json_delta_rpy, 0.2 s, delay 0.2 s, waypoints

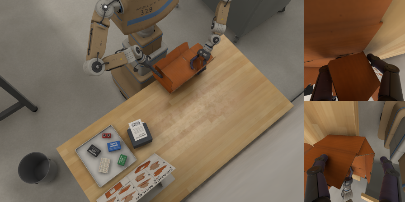R 297 -142 93, 38 42 -83, -93 14 -35, 126, tips 0 -75 145, 0 74 147. L 423 94 14, 21 -75 -62, 98 13 17, 36, tips 0 39 147, 0 -14 140. Base. Camera 877 -662 1613, -26 23 -94, 61 79 3

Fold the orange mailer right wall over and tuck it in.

{"right": {"position": {"x": 14.9, "y": 4.5, "z": -0.3}, "rotation": {"roll": -2.0, "pitch": -0.5, "yaw": 0.0}, "thumb": {"thumb_x": 0.0, "thumb_y": 0.0, "thumb_z": 1.0}, "index": {"index_x": 0.0, "index_y": 0.1, "index_z": -0.1}}, "left": {"position": {"x": -8.0, "y": -0.4, "z": -7.5}, "rotation": {"roll": 0.5, "pitch": -0.1, "yaw": -0.4}, "grip": 0.61, "thumb": {"thumb_x": 0.0, "thumb_y": -2.0, "thumb_z": -1.0}, "index": {"index_x": 0.0, "index_y": -37.0, "index_z": 6.0}}, "base": {"forward": -0.1, "left": 0.7, "turn_left": 0.0}}
